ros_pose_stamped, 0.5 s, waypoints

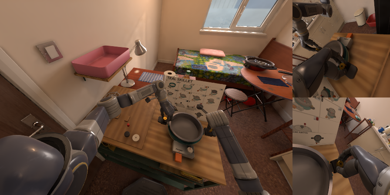R 520 -270 105, 0 0 -100, 68 -73 0, 16, tips 15 30 124, 24 61 125, 6 62 126, -10 42 56, -22 42 51. L 518 14 105, 1 0 -100, 55 83 0, 17, tips 16 -30 124, 24 -62 125, 6 -62 125, -10 -43 56, -22 -42 51. Base. Camera 113 23 675, 69 21 -69, 30 -96 0
right_pose: {position: {x: 0.5204, y: -0.2698, z: 0.1052}, orientation: {x: -0.931, y: -0.364, z: 0.000, w: 0.002}}
right_gripper: {position: 0.0165}
right_thumb: {thumb_x: 0.0148, thumb_y: 0.0298, thumb_z: 0.1238}
right_index: {index_x: 0.0245, index_y: 0.0606, index_z: 0.1252}
right_middle: {middle_x: 0.0056, middle_y: 0.0620, middle_z: 0.1256}
right_ring: {ring_x: -0.0100, ring_y: 0.0420, ring_z: 0.0562}
right_little: {little_x: -0.0218, little_y: 0.0417, little_z: 0.0510}
left_pose: {position: {x: 0.5181, y: 0.0135, z: 0.1049}, orientation: {x: 0.288, y: 0.958, z: 0.002, w: 0.003}}
left_gripper: {position: 0.0170}
left_thumb: {thumb_x: 0.0161, thumb_y: -0.0298, thumb_z: 0.1241}
left_index: {index_x: 0.0240, index_y: -0.0617, index_z: 0.1255}
left_middle: {middle_x: 0.0062, middle_y: -0.0620, middle_z: 0.1250}
left_ring: {ring_x: -0.0098, ring_y: -0.0433, ring_z: 0.0557}
left_little: {little_x: -0.0217, little_y: -0.0415, little_z: 0.0508}
base: {forward: 0.0000, left: 0.0000, turn_left: 0.000}

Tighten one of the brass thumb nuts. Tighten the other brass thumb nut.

right_pose: {position: {x: 0.5192, y: -0.2701, z: 0.1053}, orientation: {x: -0.961, y: -0.276, z: 0.003, w: 0.003}}
right_gripper: {position: 0.0016}
right_thumb: {thumb_x: 0.0163, thumb_y: 0.0433, thumb_z: 0.1199}
right_index: {index_x: 0.0220, index_y: 0.0524, index_z: 0.1223}
right_middle: {middle_x: 0.0057, middle_y: 0.0534, middle_z: 0.1216}
right_ring: {ring_x: -0.0101, ring_y: 0.0422, ring_z: 0.0560}
right_little: {little_x: -0.0214, little_y: 0.0416, little_z: 0.0512}
left_pose: {position: {x: 0.5191, y: 0.0138, z: 0.1060}, orientation: {x: 0.378, y: 0.926, z: 0.000, w: 0.002}}
left_gripper: {position: 0.0026}
left_thumb: {thumb_x: 0.0145, thumb_y: -0.0441, thumb_z: 0.1195}
left_index: {index_x: 0.0226, index_y: -0.0529, index_z: 0.1228}
left_middle: {middle_x: 0.0059, middle_y: -0.0549, middle_z: 0.1225}
left_ring: {ring_x: -0.0099, ring_y: -0.0427, ring_z: 0.0559}
left_little: {little_x: -0.0211, little_y: -0.0407, little_z: 0.0515}
